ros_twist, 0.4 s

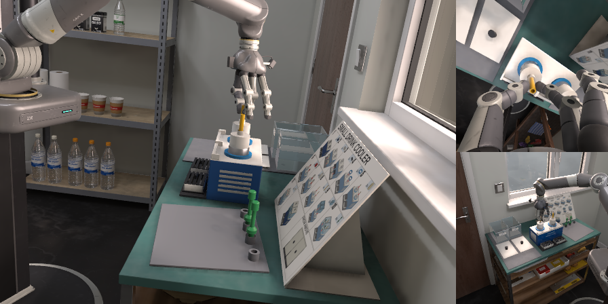R 575 410 237, 6 -4 -100, 81 -58 7, 9, tips 0 -17 175, 30 94 176, 0 16 178, -30 94 176. Base. Camera 1107 -781 507, -41 86 -31, 88 46 11

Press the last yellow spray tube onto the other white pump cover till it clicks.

twist: {linear: {x: 0.000, y: 0.000, z: 0.000}, angular: {x: 0.00, y: 0.00, z: 0.00}}
gripper: {position: 0.024}
thumb: {thumb_x: 0.000, thumb_y: -0.021, thumb_z: 0.001}
index: {index_x: 0.000, index_y: 0.049, index_z: -0.027}
middle: {middle_x: 0.000, middle_y: 0.016, middle_z: 0.001}
ring: {ring_x: 0.000, ring_y: 0.049, ring_z: -0.028}
cmd_vel: {linear: {x: 0.000, y: 0.000}, angular: {z: 0.000}}
